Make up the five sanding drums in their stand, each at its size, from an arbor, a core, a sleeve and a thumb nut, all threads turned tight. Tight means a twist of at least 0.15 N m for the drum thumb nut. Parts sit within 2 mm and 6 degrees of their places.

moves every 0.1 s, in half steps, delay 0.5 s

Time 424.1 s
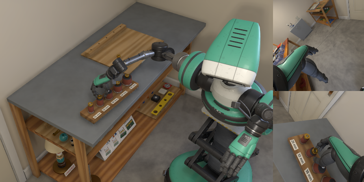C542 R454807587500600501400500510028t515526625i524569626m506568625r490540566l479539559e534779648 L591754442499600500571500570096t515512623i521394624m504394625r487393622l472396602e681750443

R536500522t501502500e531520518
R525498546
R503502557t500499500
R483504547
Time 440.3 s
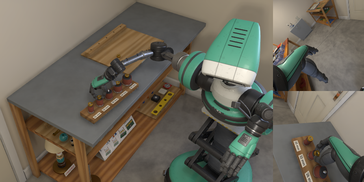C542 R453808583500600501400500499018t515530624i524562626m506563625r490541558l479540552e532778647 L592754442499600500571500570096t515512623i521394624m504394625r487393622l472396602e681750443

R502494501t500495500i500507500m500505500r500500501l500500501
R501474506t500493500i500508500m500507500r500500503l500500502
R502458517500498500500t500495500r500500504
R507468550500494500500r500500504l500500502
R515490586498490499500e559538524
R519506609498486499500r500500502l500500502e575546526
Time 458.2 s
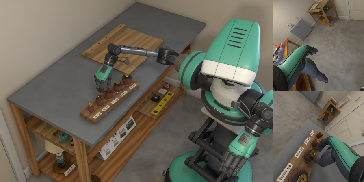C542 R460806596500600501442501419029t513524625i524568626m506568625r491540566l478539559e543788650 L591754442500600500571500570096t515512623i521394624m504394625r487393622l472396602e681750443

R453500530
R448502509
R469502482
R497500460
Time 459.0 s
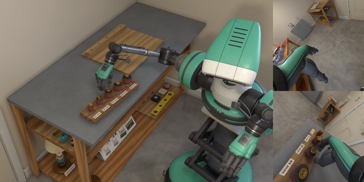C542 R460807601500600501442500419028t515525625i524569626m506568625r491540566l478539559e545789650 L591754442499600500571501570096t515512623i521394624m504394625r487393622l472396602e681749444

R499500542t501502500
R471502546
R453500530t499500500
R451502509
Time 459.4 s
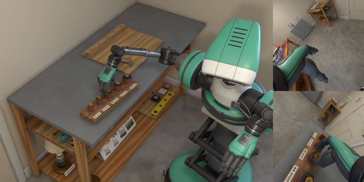C542 R466807594499600501442501419030t513523625i524568626m506568625r491540566l478539559e546789651 L591754442500600500571500570096t515512623i521394624m504394625r487393622l472396602e681750444

R470500480
R495500459
R529498457
R547498467
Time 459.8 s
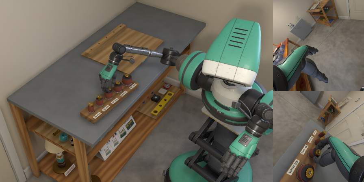C542 R465806600499600501442500418030t515526625i524570626m507571626r491540566l478539559e549791651 L592754442499600500571500570096t515512623i521394624m504394625r487393622l472396602e681750444

R537498480t505503500
R517498490t506505500
Rt502502500
hold
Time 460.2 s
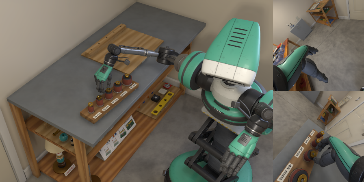C542 R460807596500600501442501419029t513524624i524568626m506568625r491540566l478539559e543788650 L591754442499600500571501570096t515512623i521394624m504394625r487393622l472396602e681750444

R502500504t499500500
R511500516
R517500530e525506506
R499500542
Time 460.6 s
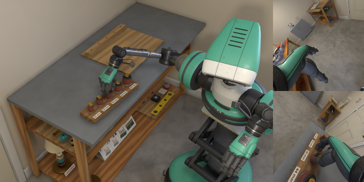C542 R467806593499600501442500419027t516526625i524568626m506568625r491540566l478539559e547790650 L592754442499600500571500570096t515512623i521394624m504394625r487393622l472396602e681750444

R472500544
R451500529
R448502509
R469502482
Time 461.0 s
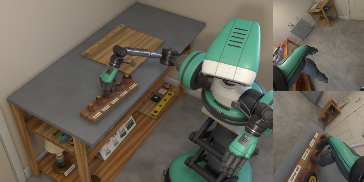C542 R468807595499600501442500419027t515526625i524568626m506568625r491540566l478539559e548791651 L591754442499600500571500570096t515512623i521394624m504394625r487393622l472396602e681750444

R498500459
R531496455
R548496469
R548498496t505503500
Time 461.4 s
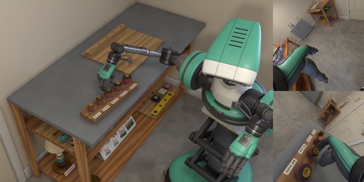C542 R462806601500600501442500418029t515526625i524570626m507569626r491540566l478539559e547790651 L592754442499600500571500570096t515512623i521394624m504394625r487393622l472396602e681749444

R532500521t505505499e534514508
R502502541t501501500e514500505
R474502545
R453500530
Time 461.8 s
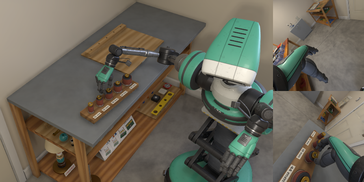C542 R463807595500600501442501419032t510521625i524568626m506568625r491540566l478539559e544788650 L591754442500600500571500570096t515512623i521394624m504394625r487393622l472396602e681749444

R448502509
R467500481
R498498459
R529498457
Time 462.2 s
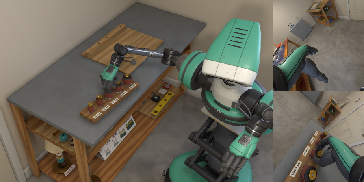C542 R467807599499600501442500418029t516526624i524568626m507572626r491540566l478539559e550791651 L592754442499600500571500570096t515512623i521394624m504394625r487393622l472396602e681750444

R548498469
R548500496
R533500522t505505499
R502500541t501502500e516502505
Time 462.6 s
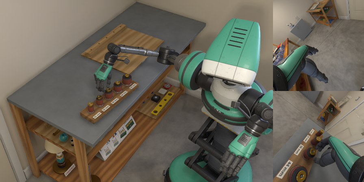C542 R459807599500600501442501419028t515525625i524568626m506568625r491540566l478539559e544788650 L591754442500600500571501570096t515512623i521394624m504394625r487393622l472396602e681750444

R472500544
R453502530t499500500
R448502509
R469500482
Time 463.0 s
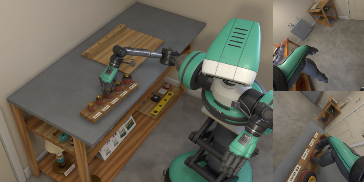C542 R468807595499600501442500419028t515525625i524568626m506568625r491540566l478539559e548790651 L592754442499600500571500570096t515512623i521394624m504394625r487393622l472396602e681750444

R497498460
R529498457
R548498469
R549500494t505502500
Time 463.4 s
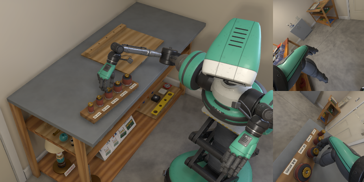C542 R462807601500600501442500418029t515526625i524570626m507569626r491540566l478539559e547790651 L592754442499600500571500570096t515512623i521394624m504394625r487393622l472396602e681749444

R533500519t506505500
R502500541t502501500e515500506
R473500547
R452502531t499500500
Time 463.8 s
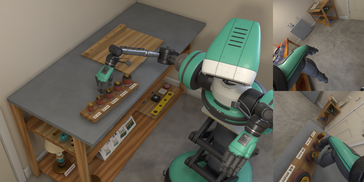C542 R463807595499600501442501419031t510522625i524568626m506568625r491540566l478539559e544788650 L591754442500600500571500570096t515512623i521394624m504394625r487393622l472396602e681749444

R448502509t499500500
R470500480
R498498459
R529498457
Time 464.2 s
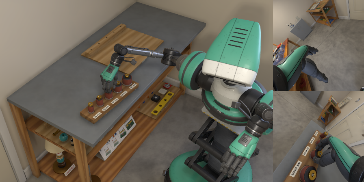C542 R467807599499600501442500418029t516526625i524568626m507572626r491540566l478539559e550791651 L592754442499600500571500570096t515512623i521394624m504394625r487393622l472396602e681750444

R548498469
R548500496t505503500
R533500522t505505499
R502500541t501501500
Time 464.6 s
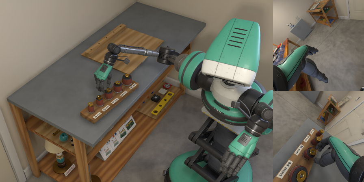C542 R460807599500600501442501419028t515525625i524568626m506568625r491540566l478539559e544788650 L591754442500600500571501570096t515512623i521394624m504394625r487393622l472396602e681750444

R472502544
R451502529e474482498
R448502509e465474497
R469500482
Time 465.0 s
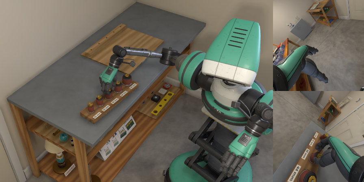C542 R468807595499600501442500419028t515525625i524568626m506568625r491540566l478539559e548790651 L592754442499600500571500570096t515512623i521394624m504394625r487393622l472396602e681750444

R498498459
R529498457
R547498470
R548500496
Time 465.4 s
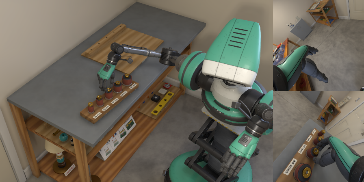C542 R462807601500600501442500418029t515525625i524570626m507569626r491540566l478539559e547790651 L592754442499600500571500570096t515512623i521394624m504394625r487393622l472396602e681750444

R534500521t504505499
R502500541t501502500
R474500545
R452500531
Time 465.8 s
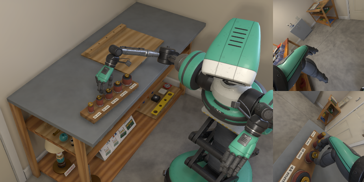C542 R463807595499600501442501419032t510521625i524568626m506568625r491540566l478539559e544788650 L591754442500600500571500570096t515512623i521394624m504394625r487393622l472396602e681749444

R448502509
R467500481t500499500e471476498
R497498458
R529498457
